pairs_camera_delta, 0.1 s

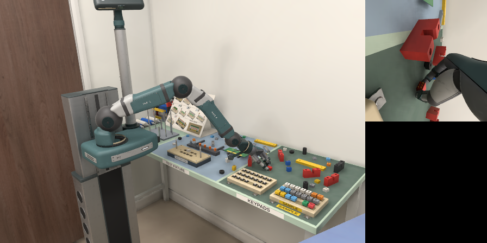R 422 225 1368, 59 78 -21, 62 -27 74, 6, tips 15 32 124, 16 62 125, 6 44 68. Base. Camera 1518, -6 -95 -30

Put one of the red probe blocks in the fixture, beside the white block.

position x=+0 y=-5 z=-1 rotation rx=-0.1 ry=+0.1 rz=+0.0 grip=-6 thumb thumb_x=+1 thumb_y=+11 thumb_z=-3 index index_x=+2 index_y=-12 index_z=-4 middle middle_x=+0 middle_y=+0 middle_z=-3 | base forward=+0 left=+0 turn_left=+0.0
